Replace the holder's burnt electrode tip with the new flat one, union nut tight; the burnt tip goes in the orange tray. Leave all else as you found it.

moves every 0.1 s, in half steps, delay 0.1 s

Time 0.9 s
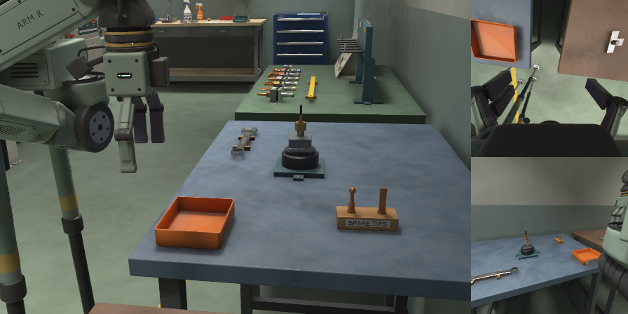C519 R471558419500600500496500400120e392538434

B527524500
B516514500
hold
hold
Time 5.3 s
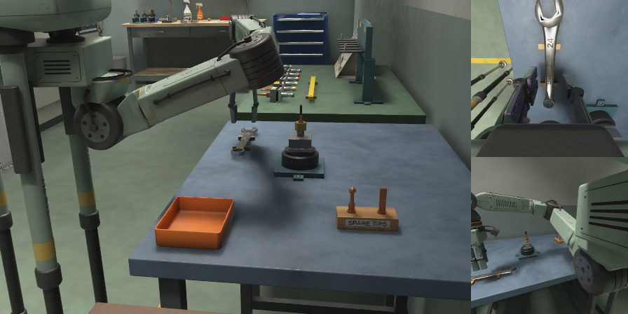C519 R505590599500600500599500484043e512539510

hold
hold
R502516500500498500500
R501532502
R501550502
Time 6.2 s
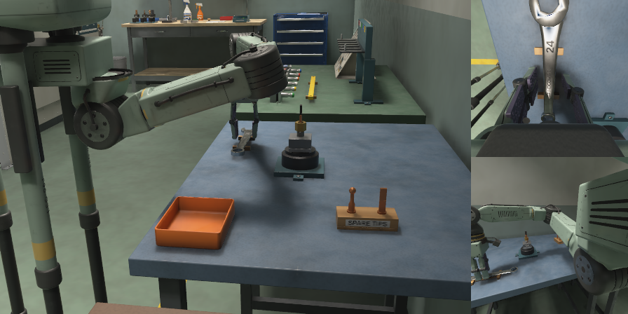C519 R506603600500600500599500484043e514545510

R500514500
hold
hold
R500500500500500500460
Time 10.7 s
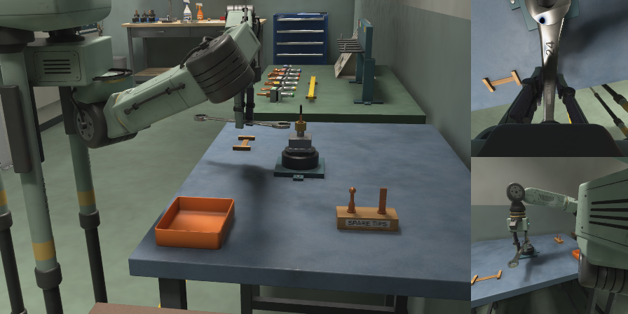C519 R504581557500600500458500409022e494536469

R510498494
R510498494
R509500496
R511500497
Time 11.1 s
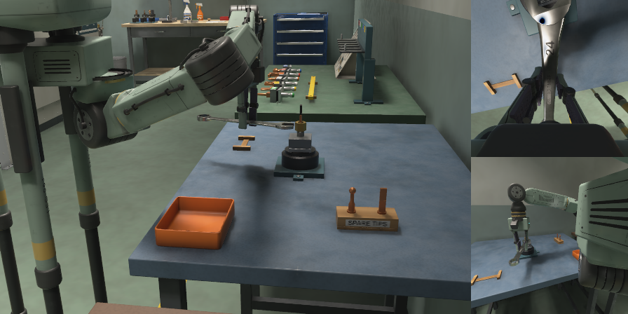C519 R506582556500600500458500409022e494537468

R511498498
R511496498
R511498498
R513498497
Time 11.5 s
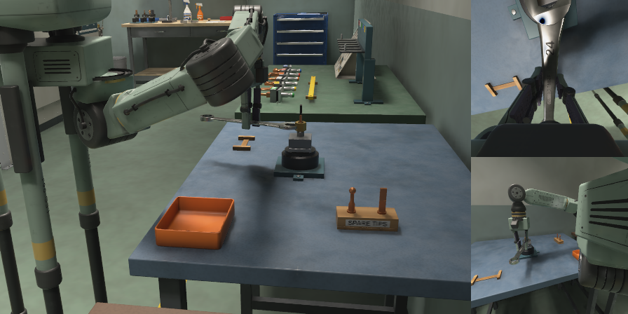C519 R508582556499600500457500410022e494537468

R516498496
R513498497
R511498498
R511498498
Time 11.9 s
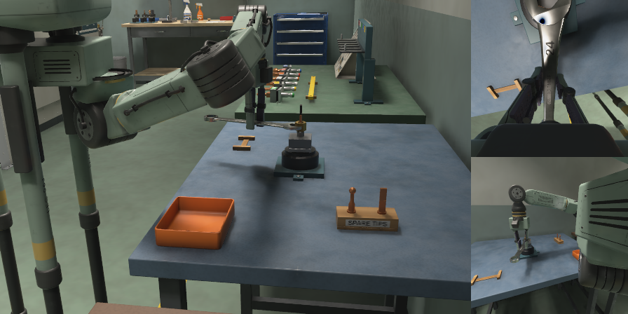C519 R511582555500600500458500409022e494538468

R511498498
R511498498
R511498498
hold
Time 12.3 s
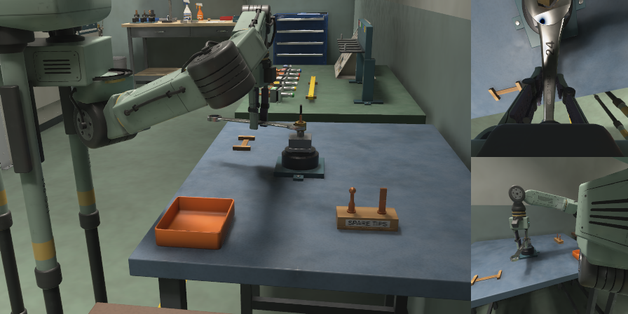C519 R513581555500600500458500409022e494538468

hold
hold
R499498496500496500500
R498498491500490500500
R495498486500486500500
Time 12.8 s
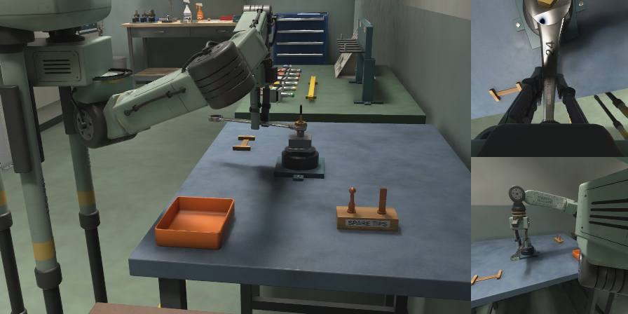C519 R513581554500600500459500409022e494539468

R494498484500480500500
R491498477500474500500
R492498473498472501500
R493498471498470501500e490514481
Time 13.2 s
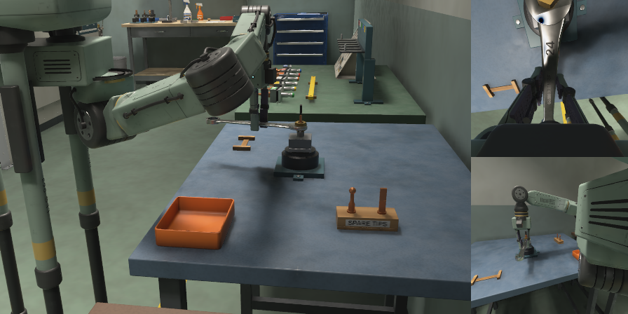C519 R512582551501600501471501404022e493542464

R495498472498472501500e488508483
R496498472498472501500e482498481
R496498472498472500500e474486479
R498498473498472500500e478492480
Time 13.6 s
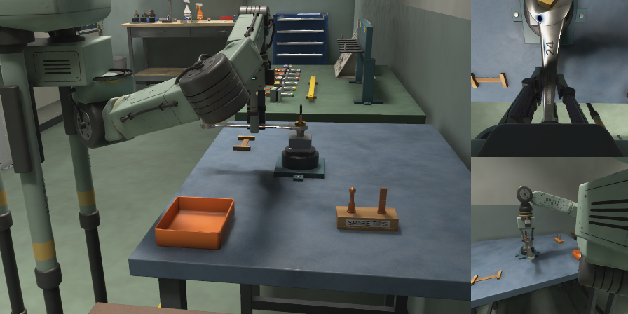C519 R511582546500600501489501401022e489543460

R500496473498474500500e484504482
R500498473500474500500e480498483
R502498476500476500500e473484483
R503498480498480500500e481488487
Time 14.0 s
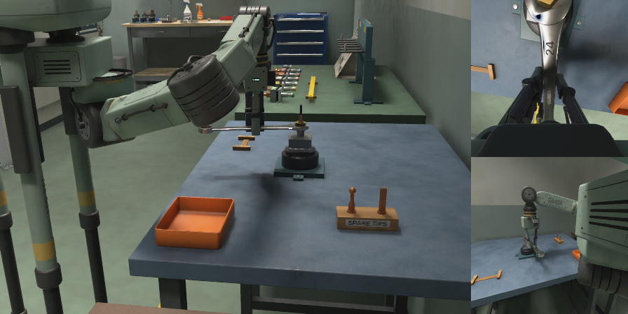C519 R511582541500600501507501400022e485542456

R502498484498484500500e492502492
R501498488500488500500e496508493
R500498492500492500500
R501498496
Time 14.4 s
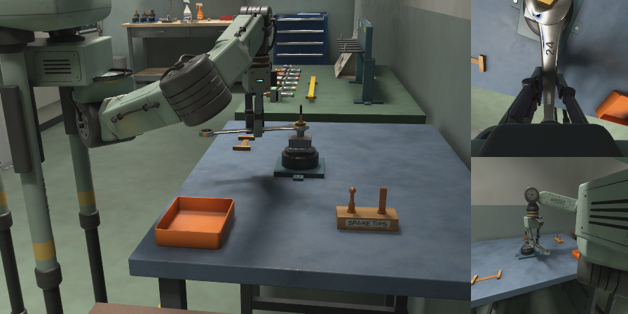C519 R512582538500600501518501402022e483543455

R500498498
hold
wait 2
R498498500500502500500
R492498498500504500500
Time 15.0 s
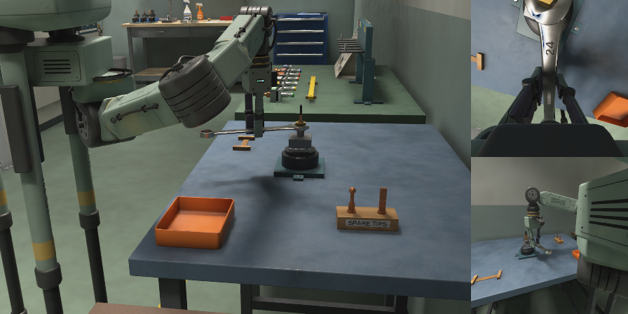C519 R512582538500600500519500402022e483543455

R477498492
R465498485
R458498479
R455498481500498500500
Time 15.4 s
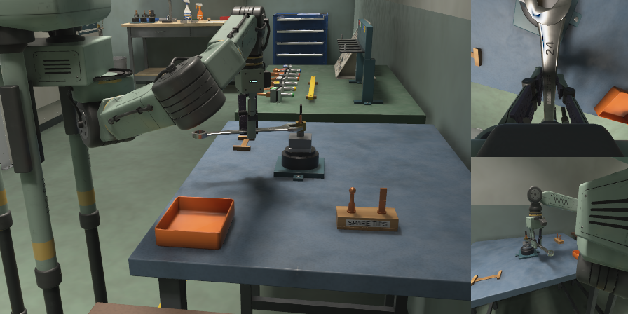C519 R506582535500600500518500402022e480543451

R452498492500490502500
R453498507500480502500
R463498534500466500500
R477498558500456500500e549490543
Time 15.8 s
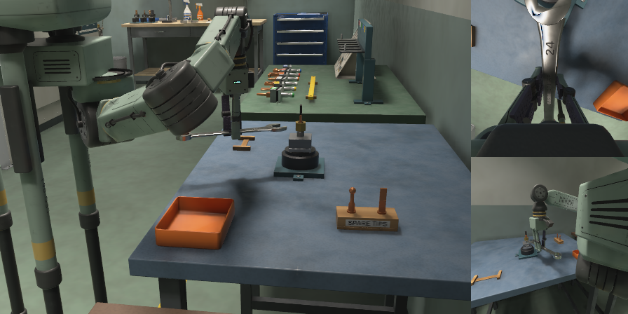C519 R497582536500600500531500405022e480545451

R487498577500450500500
R492498584500450500500
R495502589502452500500
R499504595502450500500
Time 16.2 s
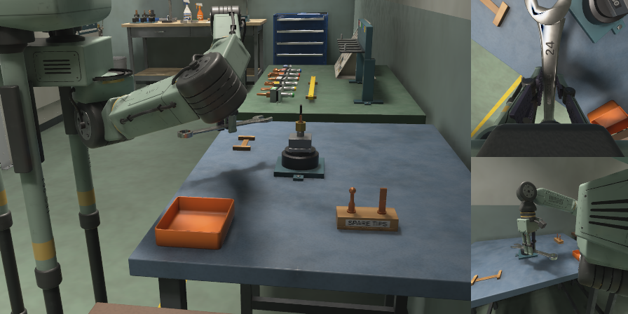C519 R495582553500600500562500421022e494542466

R505508598500452500500
R511512599500452498500e557498594
R516520601502454499500e550506597
R523526598502456500500e545516593
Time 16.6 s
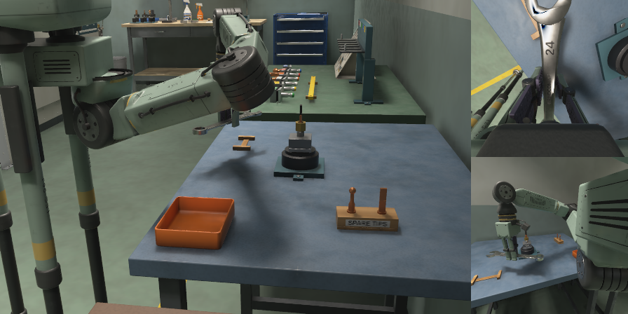C519 R497584573500600499585500447022e506543486

R530534596502458500500e540522590
R533538591502462499500
R532542586502462499500
R528546577502466499500
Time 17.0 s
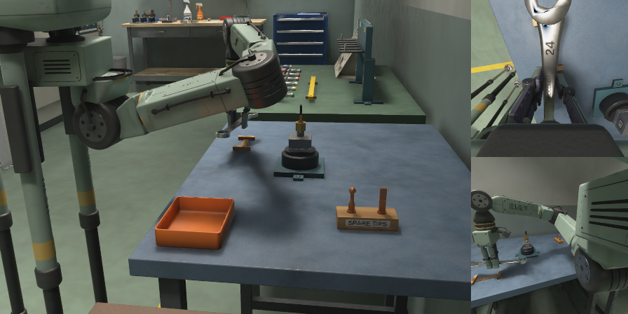C519 R503592592499600499596501473022e514548504

R522552555502478499500
R512554528502490499500e508526518
R504544507e504518501
R502530500
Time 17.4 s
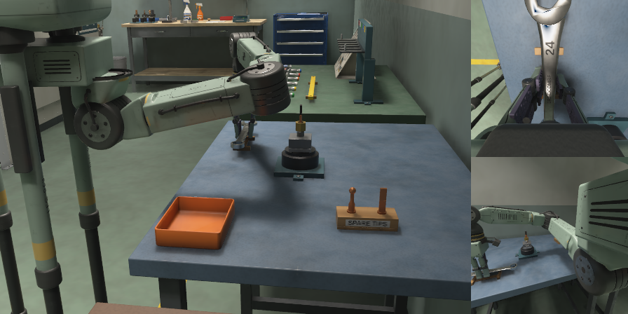C519 R505603600500600500599500484022e516554511

R500516498500500500500
R500512498
hold
hold
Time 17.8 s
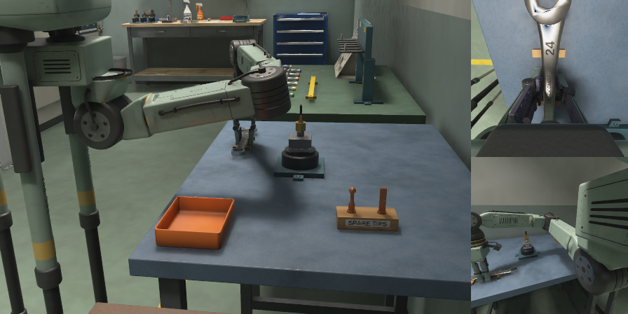C519 R506606600500600500599500484022e516555511

hold
R500500500500500500515
hold
hold
hold
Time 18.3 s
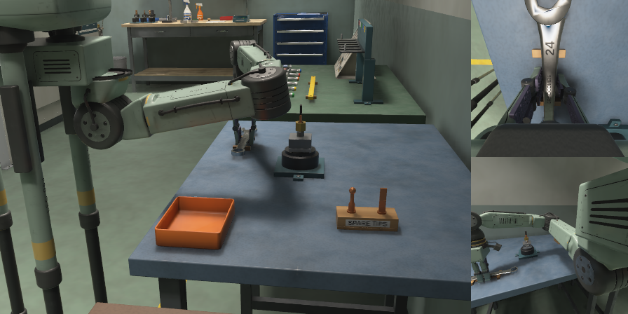C519 R506606600500600500599500484031e516555511

hold
hold
R500492500
R500476500
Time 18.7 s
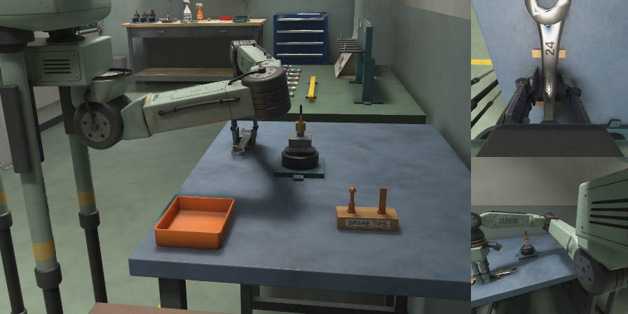C519 R506605600500600500599500484038e516555511

R500454500
R500434500e493466502
R503416497500502500500e489454502
R506402491500504500500e486450497
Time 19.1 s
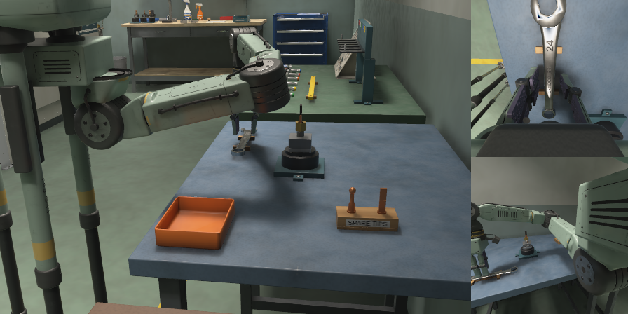C519 R506593599500600500599500484038e515549511

R516402475500512500500e485454484
R527408455500522500500e481456467
R539424435500532500500e478464445
R546444421500538500500e477474435
